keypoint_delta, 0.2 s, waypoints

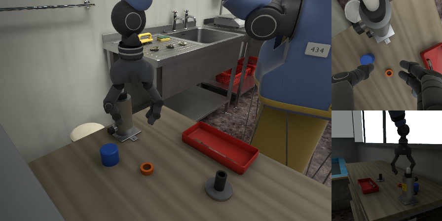R -81 334 522, 0 100 1, 97 0 25, 65, tips 0 -45 177, 15 43 178, -15 43 178. Base. Camera 474, 1 51 86, 100 -2 0

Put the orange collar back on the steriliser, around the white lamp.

R520536463497500496505499500t500500500i500500500m500500500 B500500500
